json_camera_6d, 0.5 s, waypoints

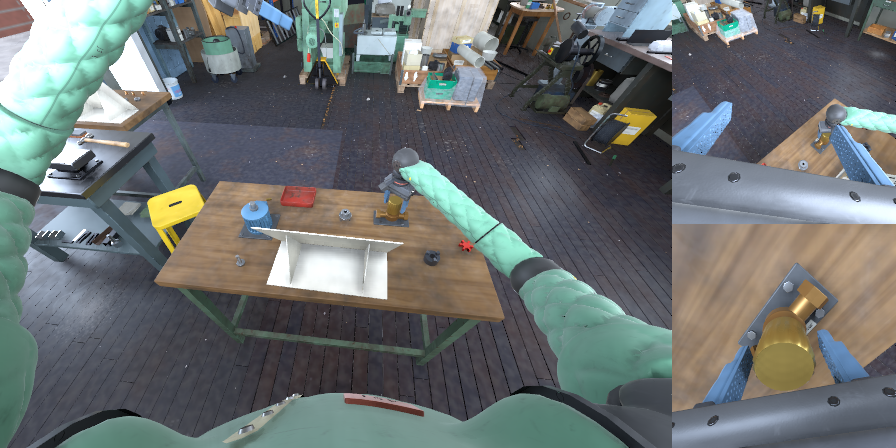R 238 -78 987, 0 66 75, -71 -53 47, 72. L -135 -449 506, 65 -14 75, 57 75 -35, 110. Head -3 49. Camera 1636, 0 -65 -76
{"right": {"position": [0.238, -0.078, 0.987], "rotation": [-0.707, 0.535, -0.462, -0.707, -0.532, 0.466], "gripper": 0.072}, "left": {"position": [-0.135, -0.449, 0.506], "rotation": [0.510, -0.651, -0.562, 0.567, 0.746, -0.349], "gripper": 0.110}, "head": [-0.046, 0.850]}

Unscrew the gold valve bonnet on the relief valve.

{"right": {"position": [0.239, -0.078, 0.985], "rotation": [-0.708, 0.535, -0.461, -0.706, -0.533, 0.466], "gripper": 0.072}, "left": {"position": [-0.135, -0.449, 0.506], "rotation": [0.511, -0.650, -0.563, 0.567, 0.747, -0.348], "gripper": 0.110}, "head": [-0.046, 0.849]}
